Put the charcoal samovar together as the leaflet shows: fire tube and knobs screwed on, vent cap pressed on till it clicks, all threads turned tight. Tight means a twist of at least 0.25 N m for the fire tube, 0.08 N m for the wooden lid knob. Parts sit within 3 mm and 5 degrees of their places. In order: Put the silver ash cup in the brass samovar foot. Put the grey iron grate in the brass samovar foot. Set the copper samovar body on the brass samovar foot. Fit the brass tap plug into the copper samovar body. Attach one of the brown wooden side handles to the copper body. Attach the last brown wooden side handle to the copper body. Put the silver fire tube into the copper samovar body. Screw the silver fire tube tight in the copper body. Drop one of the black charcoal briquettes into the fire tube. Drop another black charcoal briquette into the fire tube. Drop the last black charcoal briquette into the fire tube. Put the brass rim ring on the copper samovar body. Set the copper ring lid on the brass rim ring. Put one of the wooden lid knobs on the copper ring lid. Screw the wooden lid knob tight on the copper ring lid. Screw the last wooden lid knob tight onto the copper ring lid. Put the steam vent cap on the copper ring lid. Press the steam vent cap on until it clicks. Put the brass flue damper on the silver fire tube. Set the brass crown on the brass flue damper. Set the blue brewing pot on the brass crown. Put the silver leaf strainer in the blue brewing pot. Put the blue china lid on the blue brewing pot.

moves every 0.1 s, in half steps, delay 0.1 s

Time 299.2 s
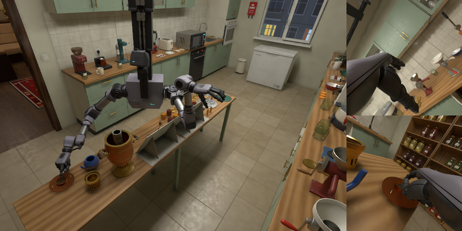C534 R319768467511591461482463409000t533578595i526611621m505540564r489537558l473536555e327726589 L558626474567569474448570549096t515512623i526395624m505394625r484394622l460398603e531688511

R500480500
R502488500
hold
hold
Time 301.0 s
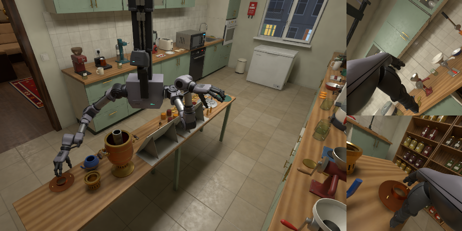C534 R318765466510592463483465408094t515491624i525599626m505601626r489540566l473538559e325724587 L558626474567569474448570549096t515512623i526395624m505394625r484394622l460398603e531688511

R480486484513496504500m500496500
R482488487513496504500m500496500
R488490488510496504500m500497500
R493494493506498503500
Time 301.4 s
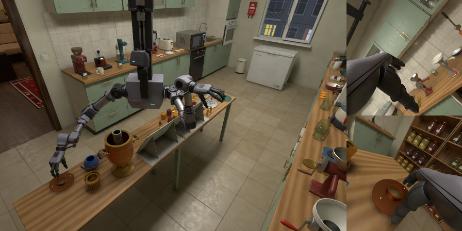C534 R314762463509596472487474404086t515496625i525596625m505597626r489540566l473538559e325723580 L558626474567569474448570549096t515512623i526395624m505394625r484394622l460398603e531688511

R496498497504498501500
Rt500499500i500497500m500498500
Rt500514502i499491501m500491500r500500498l500500499
Rt500501500i500501500m500500499r500500501l500500501
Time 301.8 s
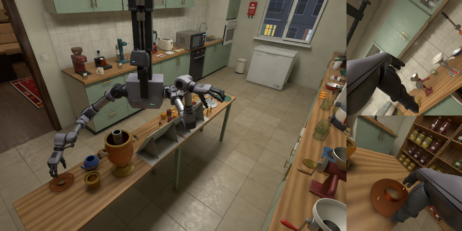C534 R313762463508596475488476404084t515496625i525594625m505595626r489540566l473538559e325723579 L558626474567569474448570549096t515512623i526395624m505394625r484394622l460398603e531688511

R500498500t500506501i500498501m500498500r500500499l500500499
R500490500t500494498i500505499m500505500r500500501l500500501e500492500 L500490500e500490500
R500474500e500476500 L500474500e500476500
R500460500e500462500 L500460500e500460500
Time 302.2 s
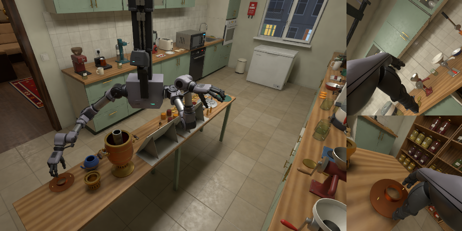C534 R313760463508596475488476404078t515501626i525593626m505594625r489540565l473538559e324720579 L558624474567569474448570549096t515512623i526395624m505394625r484394622l460398603e531685510

R500450500e498454500 L500450500e498450498
R500448500e496452501 L500448500e496448497
R500454500e498458500 L500456500e498456498
R498460500e500462500 L500460500e500460500
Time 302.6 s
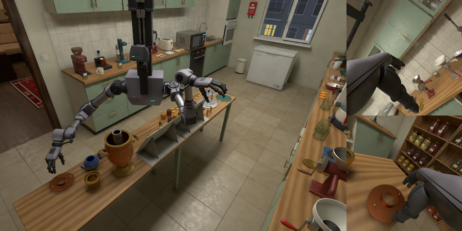C534 R313749463508596475488476404083t515498625i525596625m505595625r489540566l473538560e324710579 L558614474567569474448569550096t515512623i526395624m505394625r484394622l460398603e530675510

R498464500e502464498 L500464500e500464500
R500474500e508470499 L500474500e504472503
Re508484499 L500488500
hold
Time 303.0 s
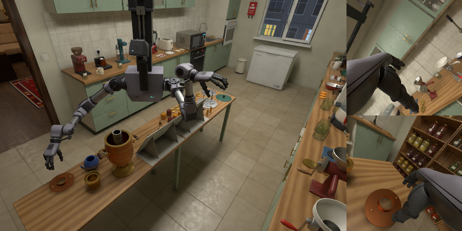C534 R313742463508596475488476404083t515498625i525596625m505595625r489540566l473538560e325704579 L558607474567569474448570549096t515512623i526395624m505394625r484394622l460398603e531669511

hold
hold
hold
B501501500
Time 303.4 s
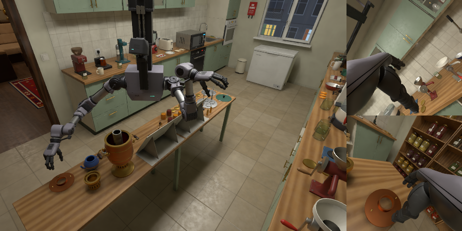C534 R313743463508596475488476404083t515498625i525596625m505595625r489540566l473538560e325704579 L558607474567569474448570549096t515512623i526395624m505394625r484394622l460398603e531669511

B505507496
B512517489
B521528481
B528538476
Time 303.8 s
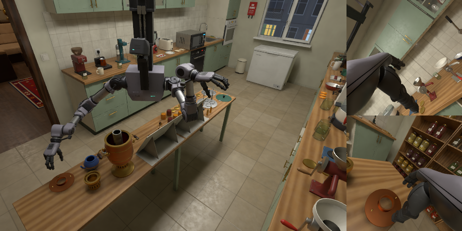C534 R314743463508596475486476404083t515498625i525596625m505595625r489540566l473538560e331704578 L560608468567569472449569551096t515512623i526395624m505394625r484394622l460398603e535669503

B533544472
B535547470
B536548469
L500498500 B533544471
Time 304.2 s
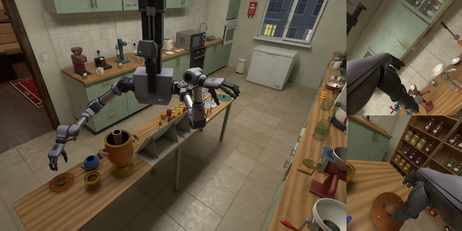C534 R322743460506596474479476405083t515498625i525596625m505595625r489540566l473538560e345704575 L567607447564569467453569554096t515512623i526395624m505394625r484394622l460398603e543669487

B529539474
B523531480
B515520487
B507510493
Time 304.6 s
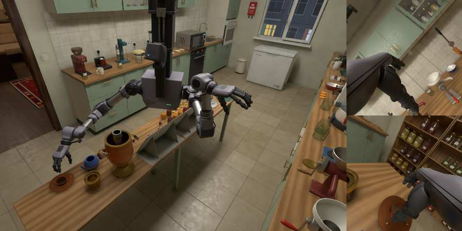C534 R330743457504596473471476407083t515498625i525596625m505595625r489540566l473538560e362704569 L573607424562569462458570558096t515512623i526395624m505394625r484394622l460398603e552669464

hold
hold
hold
hold
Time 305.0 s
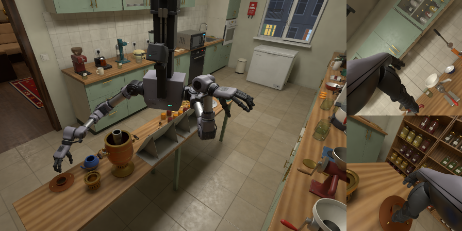C534 R329743458503596474471476408083t515498625i525596625m505595625r489540566l473538560e362704570 L572607423561569462458569558096t515512623i526395624m505394625r484394622l460398603e552669464

hold
hold
R492510497504498501500
R485524491508498501500
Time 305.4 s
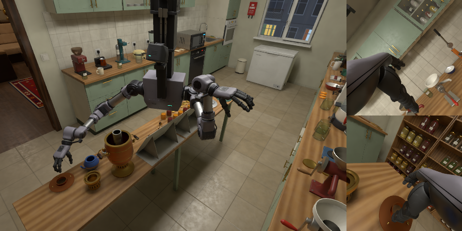C534 R329743457503596474471476408083t515498625i525596625m505595625r489540566l473538560e363704569 L572607423561569462458569558096t515512623i526395624m505394625r484394622l460398603e552669464

R474542485516496503500
R465558482524494504500
R459564477526492504500
R461564477526492504500
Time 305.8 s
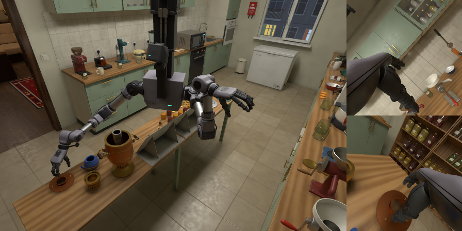C534 R323753455502599487475488404083t515498625i525596625m505595625r489540566l473538560e369709551 L572607423561569462458570558096t515512623i526395624m505394625r484394622l460398603e552669464

R472550483519494505500
R484530489513496504500
R492516497
R496504499
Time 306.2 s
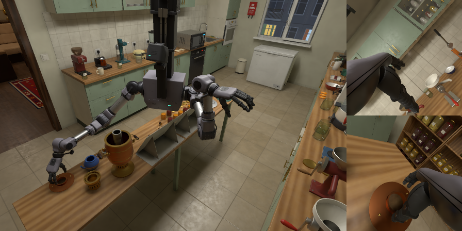C534 R318763452501600500479500402083t515498625i525596625m505595625r489540566l473538560e373708537 L572607423561569462458570558096t515512623i526395624m505394625r484394622l460398603e552669464

hold
hold
hold
hold
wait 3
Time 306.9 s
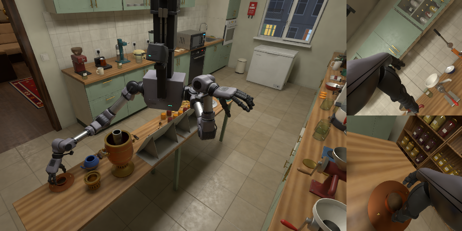C534 R317763452500600500479500402083t515498625i525596625m505595625r489540566l473538560e373708537 L572607423561569462458570558096t515512623i526395624m505394625r484394622l460398603e552669464

R500504500
R502510500
R502518500
R500522500
R500524500
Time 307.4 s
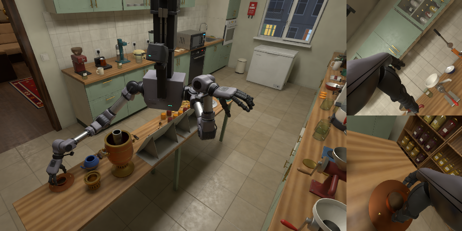C534 R317765452500600500479500402083t515498625i525596625m505595625r489540566l473538560e373708537 L572607423561569462458570558096t515512623i526395624m505394625r484394622l460398603e552669464

R500526500
R500522500
R500512500t500501500i500497500m500498500
R500504500t500504500i499494500m500495500
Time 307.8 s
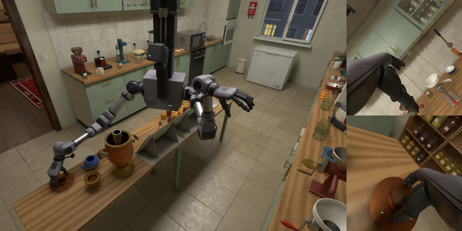C534 R317770452500600500479500402083t515498625i525596625m505595625r489540566l473538560e375708534 L572607423561569462458570558096t515512623i526395624m505394625r484394622l460398603e552669464

Rt500504500i499494500
Rt500504500i499494500m500495500
Rt500504500i499494500m500495500
Rt500504500i499494500m500495500
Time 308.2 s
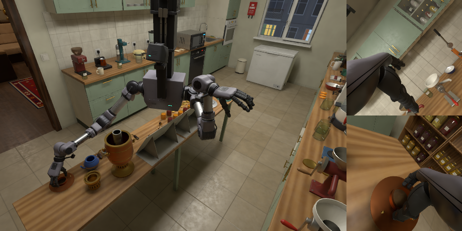C534 R317771452500600500479500402071t515503625i524588625m505590625r489540566l473538560e375708534 L572607423561569462458570558096t515512623i526395624m505394625r484394622l460398603e552669464

Rt500504500i499494500m500495500
Rt500504500i500499500m500495500
Rt499500500m500495500
Rt500504500i500497500m500498499
Rt501515500i499491500m500493499r500500498l500500498
Rt502527497i499486499m500489497r500500497
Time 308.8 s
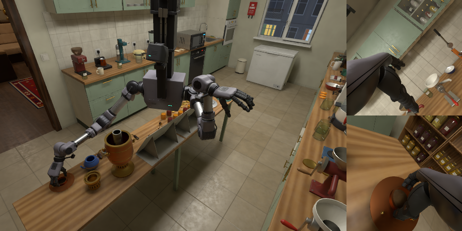C534 R317771452500600500479500402064t515506625i524584625m505584625r489540566l473538560e375708534 L572607423561569462458570558096t515512623i526395624m505394625r484394622l460398603e552669464

Rt502530496i499485499m500486497l500500497
Rt502530495i499484498m500485497r500500497
R500494500i499483498r500500497l500500498
R500484500l500500498
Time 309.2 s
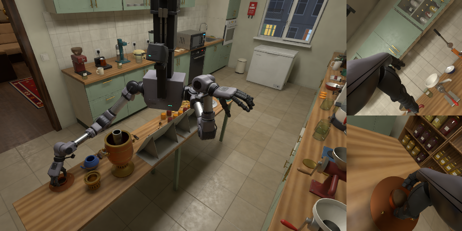C534 R318771452500600500479500402060t515508624i524583625m505583625r489540562l473538557e375708534 L572607423561569462458570558096t515512623i526395624m505394625r484394622l460398603e552669464

R502468498r500500497l500500498
R507452497
R517436497r500501497l500501498
R527424497
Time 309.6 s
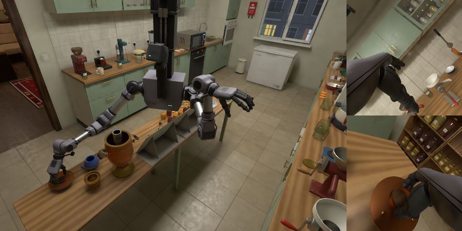C534 R319761452500600500479500402060t515508624i524583625m505583625r489540558l473538554e373709539 L572607423561569462458569558096t515512623i526395624m505394625r484394622l460398603e552669464

R537418496
R546414494r500501499l500501498
R550410492
R552410493
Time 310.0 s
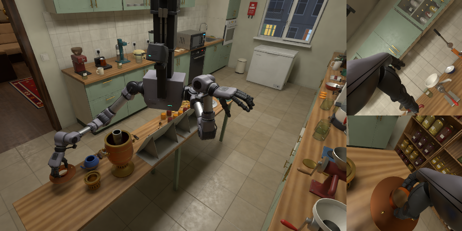C534 R329743451500600500479500402060t515508624i524583625m505583625r488542557l472539552e371709545 L572607423561569462458569558096t515512623i526395624m505394625r484394622l460398603e552669464

R552410493r500501499l500501499
R550410492
R552410491
R552410491500498500500
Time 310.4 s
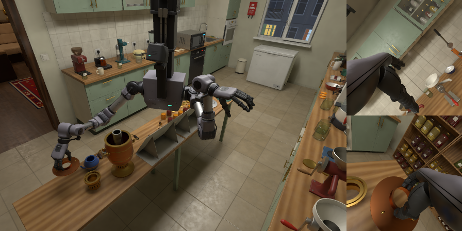C534 R340724449500600500479500402060t515508624i524583625m505583625r488543556l472540551e370707543 L572607423561569462458570558096t515512623i526395624m505394625r484394622l460398603e552669464

R552410493
R552408493
R550410492
R552410491
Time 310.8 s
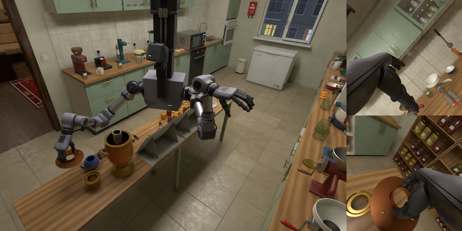C534 R350707448499600499479499402060t515508624i524583625m505583625r488543556l472540551e371706538 L572607423561569462458570558096t515512623i526395624m505394625r484394622l460398603e552669464

R546422492
R539432495
R527450497
R517470497
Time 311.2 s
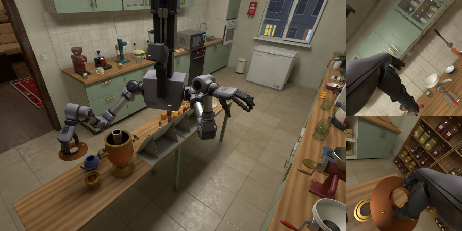C534 R360691447499600499479499402060t515508624i524583625m505583625r488543556l472540551e376703525 L573607423561569462458570558096t515512623i526395624m505394625r484394622l460398603e552669464

R509484497
R502494498
hold
hold
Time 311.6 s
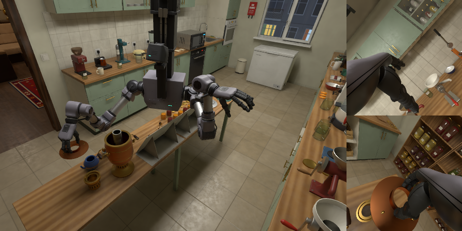C534 R361689447500600500480500402060t515508624i524583625m505583625r488543556l472540551e378702521 L572607423561569462458570558096t515512623i526395624m505394625r484394622l460398603e552669464

B497501499
Rt503530496 B490504495
B480508489
B469513484
B459518479
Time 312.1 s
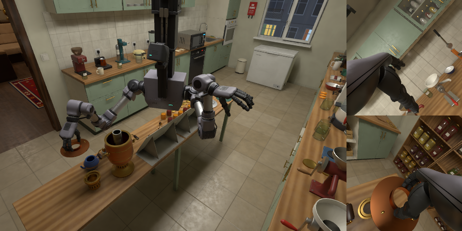C534 R362688454500600500477500403060t515508624i524583625m505583625r488543556l472540551e381702531 L572607426560569460459570559096t515512623i526395624m505394625r484394622l460398603e554669469

B452521475
B448523472
B444525470
B441527469
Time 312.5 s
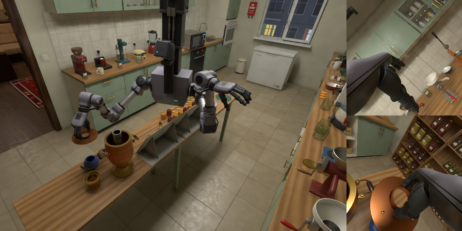C534 R367689484500600500470500405060t515508624i524583625m505583625r488543556l472540551e393702561 L574607439557569456464569562096t515512623i526395624m505394625r484394622l460398603e559669484

B440527469
B442526470
B447524472
B453521474
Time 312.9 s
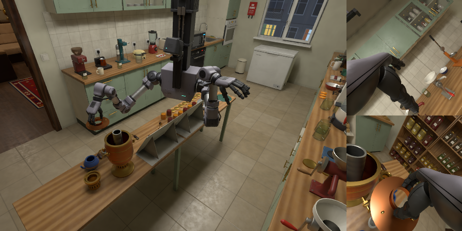C534 R376689519500600500461500408060t515508624i524583625m505583625r488543556l472540551e409702592 L579607455553569451470569565096t515512623i526395624m505394625r484394622l460398603e568669501

B461517479
B469514483
B479509489
B489505494
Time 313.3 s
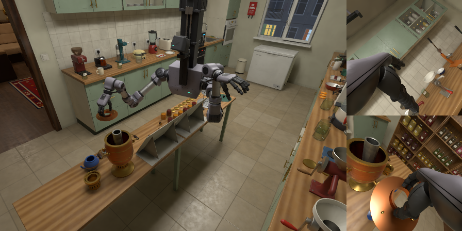C534 R383689541500600500456500410060t515508624i524583625m505583625r488543556l472540551e419702609 L582607464550569448474569567096t515512623i526395624m505394625r484394622l460398603e573669510

hold
hold
hold
hold
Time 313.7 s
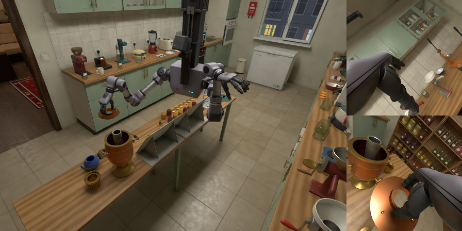C534 R384688542500600500455500411060t515508624i524583625m505583625r488543556l472540551e419702610 L582607465549569447474570567096t515512623i526395624m505394625r484394622l460398603e573669510

hold
hold
R500498498
R502494490
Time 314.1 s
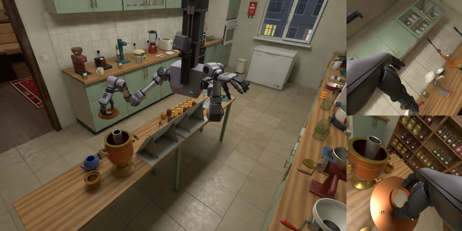C534 R384689542500600500455500411060t515508624i524583625m505583625r488543556l472540551e420702610 L582607465549569447474570567096t515512623i526395624m505394625r484394622l460398603e573669510

R504490478500498500500
R509484459500496500500
R514476442500496500500
R519470424500494500500
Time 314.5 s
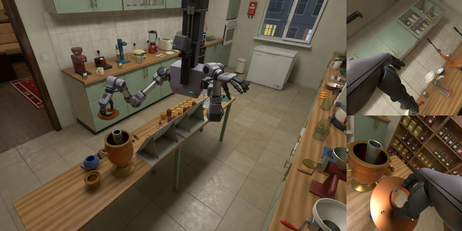C534 R386685534500600500457500410060t515508624i524583625m505583625r488543556l472540551e425699598 L582607465549569447474570567096t515512623i526395624m505394625r484394622l460398603e573669510

R521468416500494500500
R521466412500494502500
R522464410500492502500
R522464408500492502500
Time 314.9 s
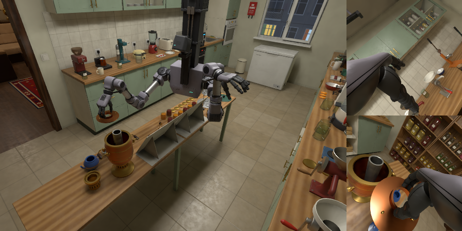C534 R391679516500600500462500408060t515508624i524583625m505583625r488543556l472540551e434689579 L582607465549569447474570567096t515512623i526395624m505394625r484394622l460398603e573669510

R522466408500494502500
R528474418500494502500
R537486425498494500500
R550502432498494500500
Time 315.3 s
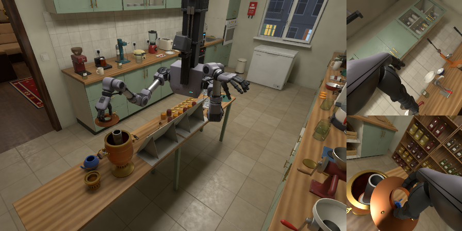C534 R397673497500600500466501406060t515508624i524583625m505583625r488543556l472540551e443676568 L582607465549569447474570567096t515512623i526395624m505394625r484394622l460398603e573669510

R561514440500494502500
R563522452500494502500
R555522465498496500500
R539518476498496500500
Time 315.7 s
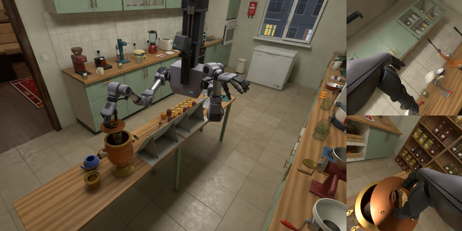C534 R410678487500600500470500404060t515508624i524583625m505583625r488543556l472540551e452676563 L582607465549569447474570567096t515512623i526395624m505394625r484394622l460398603e573669510

R525510484
R512504492
hold
hold
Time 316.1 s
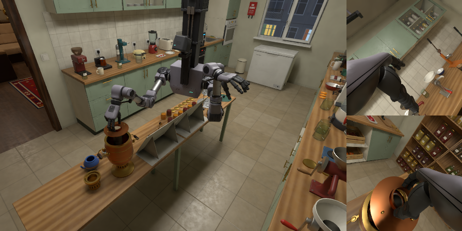C534 R413679485500600500471500404060t515508624i524583625m505583625r488543556l472540551e455677563 L582607465549569447474570567096t515512623i526395624m505394625r484394622l460398603e573669510

hold
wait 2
R498496498
hold
hold
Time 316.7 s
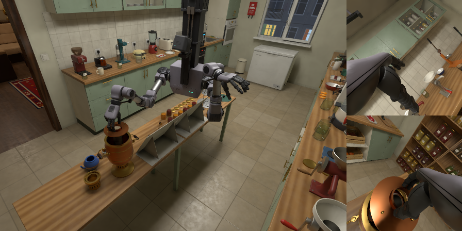C534 R413679484500600500471500404060t515508624i524583625m505583625r488543556l472540551e455677563 L582607465549569447474570567096t515512623i526395624m505394625r484394622l460398603e573669510

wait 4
R500500500
R500504500502498500500
R500508502
R500508502502498500500
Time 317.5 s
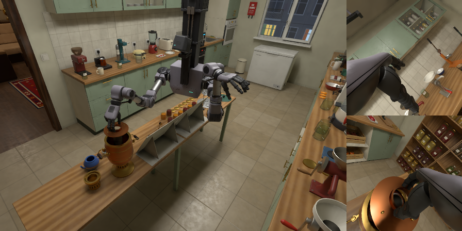C534 R413680484500600501472500404060t515508624i524583625m505583625r488543556l472540551e455677563 L582607465549569447474570567096t515512623i526395624m505394625r484394622l460398603e573669510

R500508500
R500508500
R500508500
R500508500
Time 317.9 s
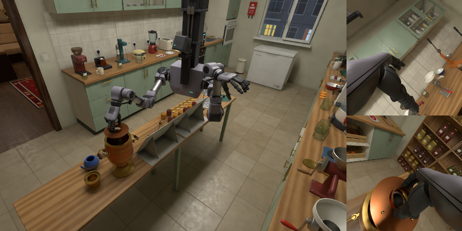C534 R413682485500600501473501404060t515508624i524583625m505583625r488543556l472540551e455678563 L582607465549569447474570567096t515512623i526395624m505394625r484394622l460398603e573669510

R500508500
R498508500
R498508500
R500508500t503530496i499484498m500487498
